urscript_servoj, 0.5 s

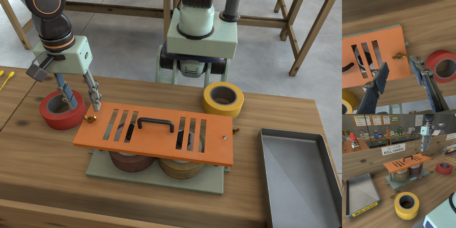R joints 5 35 -35 81 21 71 134, 520 -256 253, 0 0 -100, 7 -100 0, 52. Torso joints 388. Base. Camera 909 30 729, -63 -9 -77, -15 99 1
servoj([0.0785, 0.6164, -0.6187, 1.4111, 0.3674, 1.2306, 2.3366])
rq_move(159)
set_torso([0.388])
set_base([0.000, 0.000, 0.0000])

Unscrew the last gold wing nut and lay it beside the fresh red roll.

servoj([0.0758, 0.6376, -0.6294, 1.4167, 0.3818, 1.2057, 2.3936])
set_base([0.000, 0.000, 0.0002])
